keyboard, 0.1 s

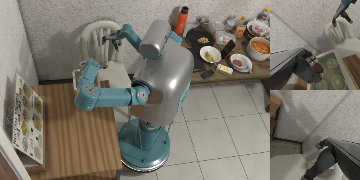R -5 1492 1415, 0 100 0, -88 0 47, 96, tips 15 -12 123, 21 106 124, 4 106 125. L -138 1392 1071, 1 100 -1, 56 -1 -83, 38, tips 15 -20 124, 24 -73 126, 6 -73 125. Base. Camera 1624, 9 81 57, 99 -12 0

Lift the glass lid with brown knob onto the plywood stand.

L> a1 q8
